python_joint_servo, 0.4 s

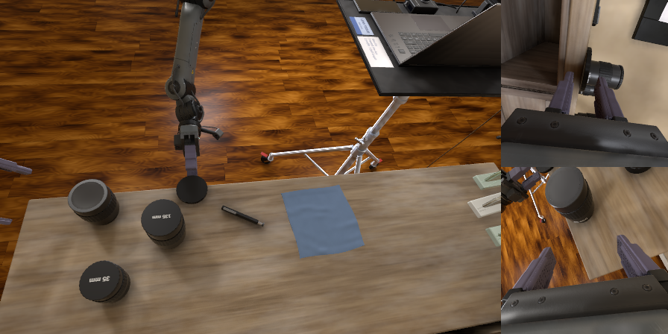R joints 55 33 -73 73 -57 8 -132, 524 -78 966, -1 63 -77, 95 -23 -20, 94. L joints -15 15 -26 67 36 34 -61, 427 272 848, 100 0 0, 0 0 100, 34. Torso joints 586. Camera 813 312 1515, -49 16 -86, 14 98 10
right.servo_j([0.959, 0.569, -1.277, 1.282, -1.000, 0.131, -2.308])
right.gripper.move(0.094)
left.servo_j([-0.261, 0.264, -0.459, 1.169, 0.625, 0.591, -1.060])
left.gripper.move(0.034)
torso.move(0.586)

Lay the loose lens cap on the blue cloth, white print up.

right.servo_j([0.958, 0.570, -1.277, 1.284, -0.999, 0.131, -2.307])
left.servo_j([-0.192, 0.250, -0.457, 1.125, 0.600, 0.568, -1.065])
